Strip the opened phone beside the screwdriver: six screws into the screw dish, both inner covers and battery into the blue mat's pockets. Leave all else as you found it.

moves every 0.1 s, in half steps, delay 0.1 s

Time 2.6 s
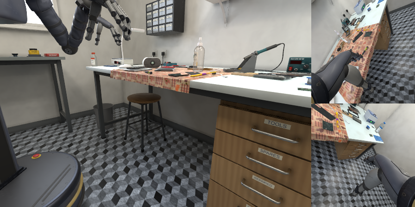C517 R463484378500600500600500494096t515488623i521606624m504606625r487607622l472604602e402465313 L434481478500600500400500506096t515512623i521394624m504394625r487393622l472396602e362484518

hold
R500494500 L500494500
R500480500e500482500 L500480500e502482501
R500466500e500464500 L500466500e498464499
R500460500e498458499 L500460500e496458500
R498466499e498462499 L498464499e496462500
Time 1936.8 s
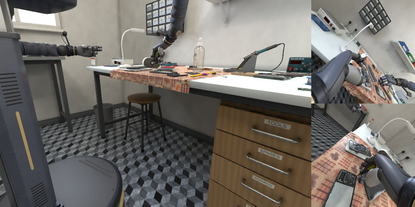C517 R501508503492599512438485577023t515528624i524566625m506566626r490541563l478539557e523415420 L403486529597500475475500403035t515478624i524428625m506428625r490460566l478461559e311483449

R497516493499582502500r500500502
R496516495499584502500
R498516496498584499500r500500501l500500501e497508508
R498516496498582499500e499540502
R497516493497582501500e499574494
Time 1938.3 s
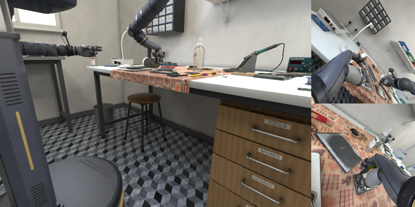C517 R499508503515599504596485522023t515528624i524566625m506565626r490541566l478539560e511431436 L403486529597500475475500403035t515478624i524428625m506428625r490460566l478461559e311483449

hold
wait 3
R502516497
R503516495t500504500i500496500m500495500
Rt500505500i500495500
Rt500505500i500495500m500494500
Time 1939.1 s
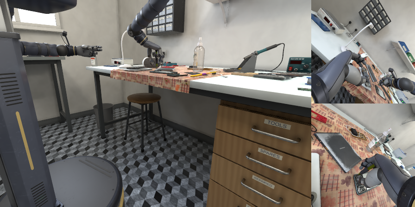C517 R500508503515599504596485522021t515529624i524565625m506565626r490541566l478539560e510431436 L403486529597500475475500403035t515478624i524428625m506428625r490460566l478461559e311483449

Rt500505500i499495500m500494500
Rt500504500i500495500
Rt500504500i500495500
Rt500503499i499498499m500498499
Rt501510496i498495498m500495497r500500498l501500498
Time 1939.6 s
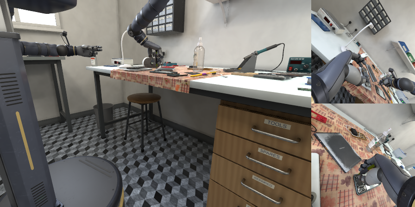C517 R500508503515599504596485522007t515536625i524558626m506557626r490541566l478539560e511431436 L403486529597500475475500403035t515478624i524428625m506428625r490460566l478461559e311483449

Rt502516493i498492496m500492495r500500497
R500518496l501500497
R500520496t502515494i498491496r500500497
R500520496497496501500t501516494i498490497m500493497r500500497l501500498
R500520496496490502500l501501498
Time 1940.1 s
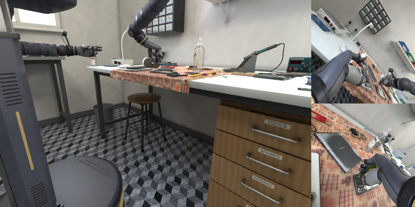C517 R500508503515599504596485522003t515538623i524558625m506555624r490541563l479539557e510431436 L403486529597500475475500403035t515478624i524428625m506428625r490460566l478461559e311483449

R500518496496484502500r500500497l500500498
R500520496497480501500
R500520496499476502500i498490496m499493497r500501497l500500498
R502520494498472503500
R502520494496468502500
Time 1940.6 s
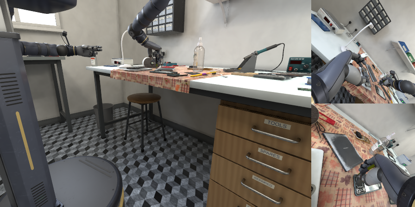C517 R500508503515599506592484536003t515538623i524557625m507555624r490541559l479540554e513429433 L403486529597500475475500403035t515478624i524428625m506428625r490460566l478461559e311483449

R502520494496466502500i498491496m499493496r500501498l500501498e519486479
R502520494497464501500t502517493i498490496m499492496
R502520494497460501500
R502520494498460503500t502518493m500496498r500501499l500501499
R502520494498460503500
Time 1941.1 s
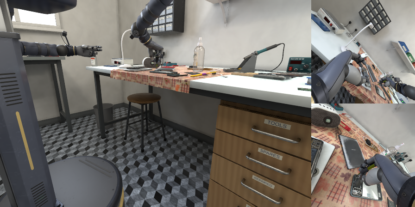C517 R500508502513599510575484564001t515538623i524557625m505551623r490542556l478541551e519425426 L403486529597500475475500403035t515478624i524428625m506428625r490460566l478461559e311483449

R502520494497460501500e517490470
R503520495497460501500e516488472
R503520495496460502500e513488475
R503520495496460502500e512488477
R503520495499460502500
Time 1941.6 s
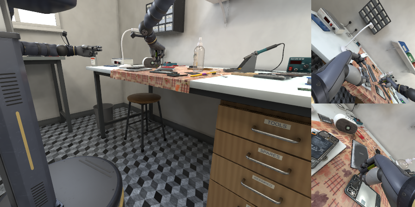C517 R500508502508599513546485587001t515539623i524558625m505552623r490543556l478542551e524421418 L403486529597500475475500403035t515478624i524428625m506428625r490460566l478461559e311483449

R503520495499460502500
R503520495496460502500
R503520495497460501500
R502520497497460501500
R502520497497460501500i497489496m501497499
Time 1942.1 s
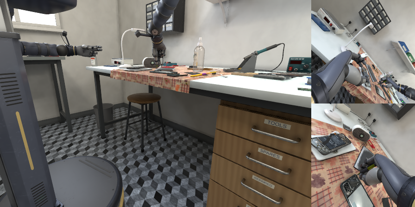C517 R501508502503599515511484598001t515539623i524558625m505552623r490543556l478542551e526417413 L403486529597500475475500403035t515478624i524428625m506428625r490460566l478461559e311483449

R502520497496460502500
R502520497496460502500
R502520497497460501500
R502520497497458501500t502516494i498490496m499495497
R502520497497458501500
